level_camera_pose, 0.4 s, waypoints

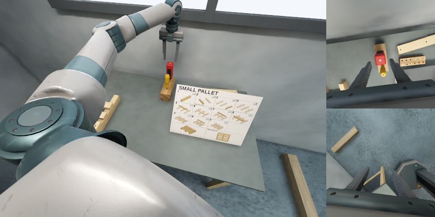R 654 450 -108, 0 100 0, -88 0 -48, 76. L 45 462 735, 0 100 0, 97 0 -24, 62. Base. Head 37 54. Camera 728, 0 81 59, 100 0 0
R664612223500600500412500452076 L511616434500600500597500476062 B500500500 E500500

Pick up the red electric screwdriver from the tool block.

R664613223500600500412500452076 L511644434
